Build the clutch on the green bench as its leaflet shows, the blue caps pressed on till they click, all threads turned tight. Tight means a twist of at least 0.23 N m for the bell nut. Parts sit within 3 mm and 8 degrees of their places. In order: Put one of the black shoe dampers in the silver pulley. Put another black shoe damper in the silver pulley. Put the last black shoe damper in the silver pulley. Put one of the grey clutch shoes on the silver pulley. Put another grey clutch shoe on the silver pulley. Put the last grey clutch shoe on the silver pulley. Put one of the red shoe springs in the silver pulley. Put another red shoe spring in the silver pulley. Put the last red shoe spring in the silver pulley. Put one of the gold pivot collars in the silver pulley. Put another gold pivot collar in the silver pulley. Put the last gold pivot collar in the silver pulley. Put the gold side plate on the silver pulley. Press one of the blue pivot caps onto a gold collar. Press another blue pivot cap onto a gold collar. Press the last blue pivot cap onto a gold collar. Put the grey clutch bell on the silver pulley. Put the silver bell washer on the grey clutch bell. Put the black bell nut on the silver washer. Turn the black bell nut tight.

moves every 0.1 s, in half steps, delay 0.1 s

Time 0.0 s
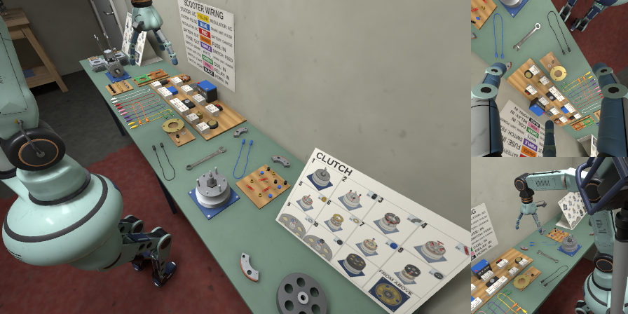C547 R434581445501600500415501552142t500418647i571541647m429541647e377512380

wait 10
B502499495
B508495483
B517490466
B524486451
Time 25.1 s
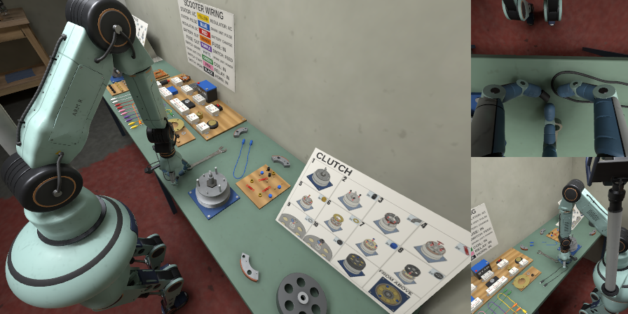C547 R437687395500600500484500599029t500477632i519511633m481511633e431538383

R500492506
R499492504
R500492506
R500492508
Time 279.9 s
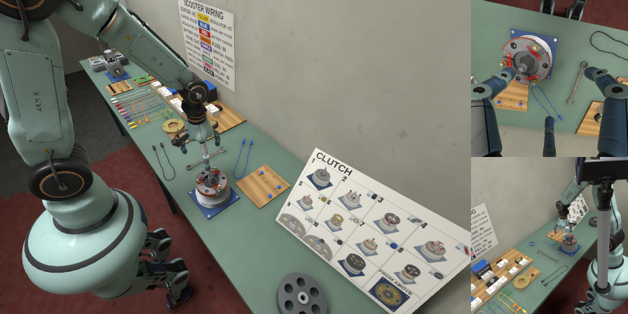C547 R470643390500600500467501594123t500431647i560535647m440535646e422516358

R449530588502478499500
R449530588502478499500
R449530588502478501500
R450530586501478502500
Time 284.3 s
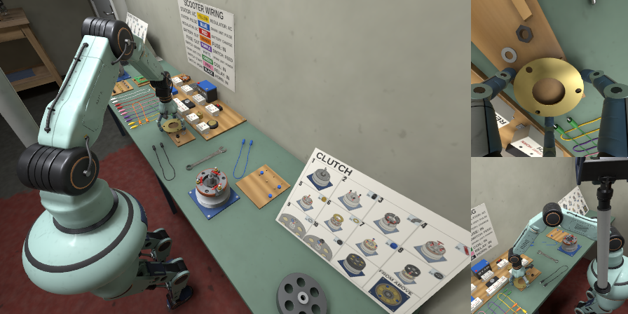C547 R420682479500600500410500543109t500434647i553531647m447530646e413557418

Rt500506500i493496500m508496500
Rm508496500
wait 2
R500494500i493497501
R500486500
R503480495
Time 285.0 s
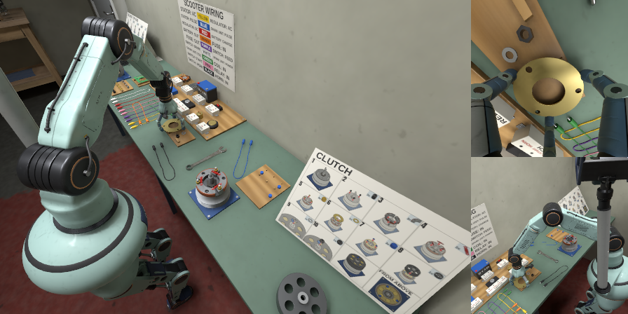C547 R420681479500600500410500543107t500436646i553530647m448530646e413556417

R506478486
R515476473
R523478458
R533478442
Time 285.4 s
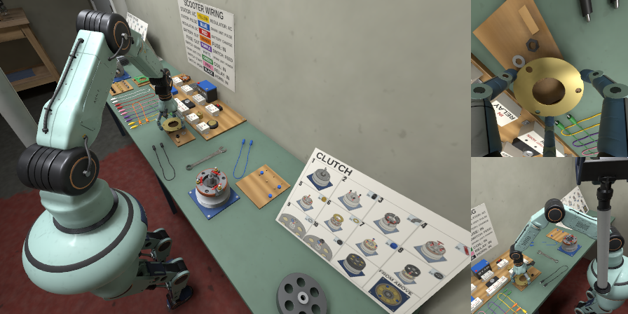C547 R423676473500600500410500543107t500436646i553531647m448530646e415550413

R541474427
R545472420
R548470415
R548470415
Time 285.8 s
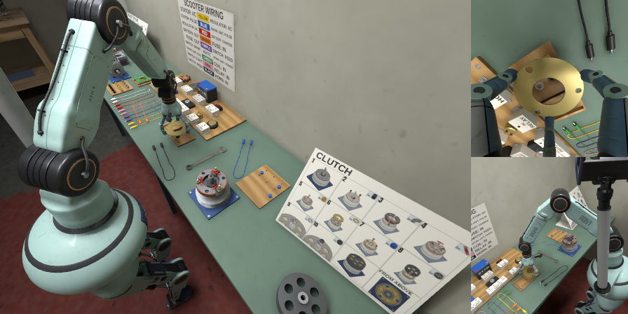C547 R432670456500600501410499543107t500436646i553531647m448530646e420539402

R548470415498498501500
R547470413
R547470413
R546470416
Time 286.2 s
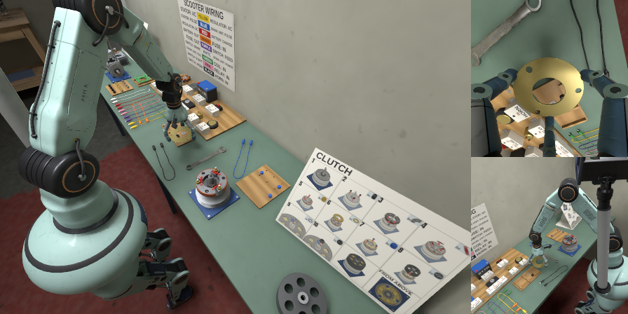C547 R443664437499600501409499542107t500436646i553531647m448530646e424530389

R548470415
R548470415
R546470416
R548470415i492498500m508497500
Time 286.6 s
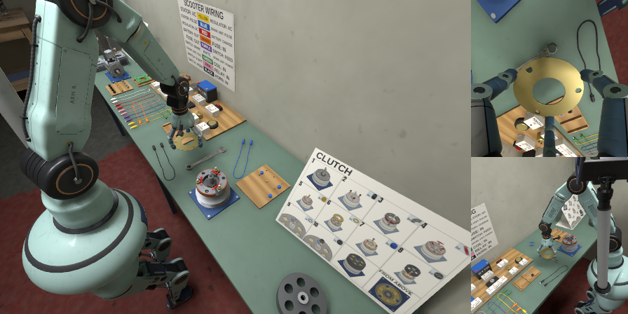C547 R453657418499600501409499542107t500436646i553531647m448530646e426523376

R548470415
R549470417499498498500
R549470417
R548470415
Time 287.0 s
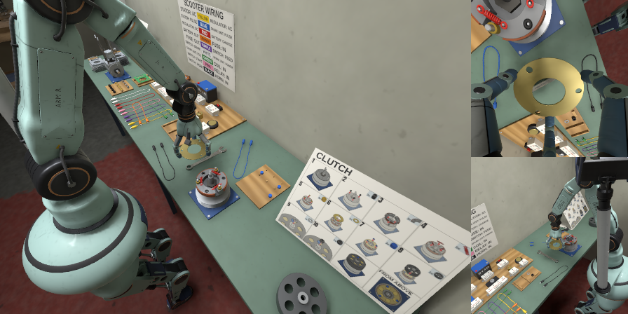C547 R463651399500600501409499541107t500437646i553531647m448530646e425518364

R548470415
R547472418
R544476422
R540488432
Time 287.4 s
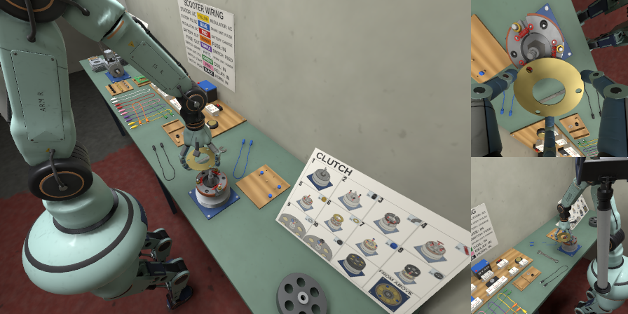C547 R473645380500600501409499541107t500437646i553531647m448530646e423515355

R534510444
R524530460498498501500
R516544477
R507542490
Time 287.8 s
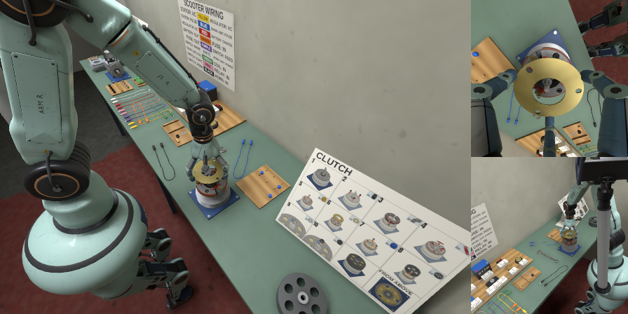C547 R479651371499600501409499540107t500437646i553531647m448530646e430517355

R501528496
R499514498
R500506500
hold
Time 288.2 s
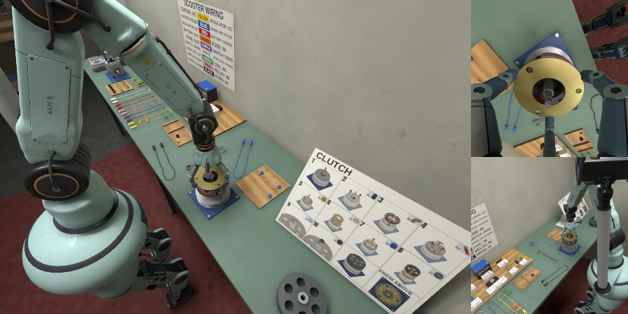C547 R479655370499600500409499541107t500437646i553531647m448530646e434519356

hold
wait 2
R501500502
R501502504499498498500
R501504504
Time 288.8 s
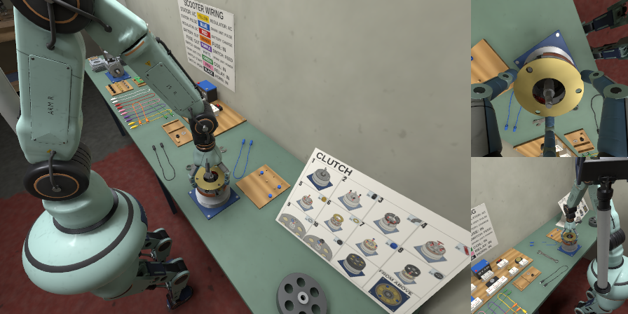C547 R479655371500600500408500540107t500437646i553531647m448530646e434519356

R499506502
R500508500
R499508498
R500508500
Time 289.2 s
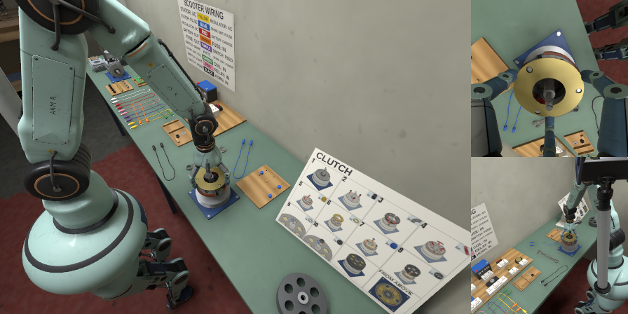C547 R479657371500600500408500540106t500437646i552531647m449530646e435520357

R500508500i493496501
Rm503498501
R500502500
Ri494495500m501499500
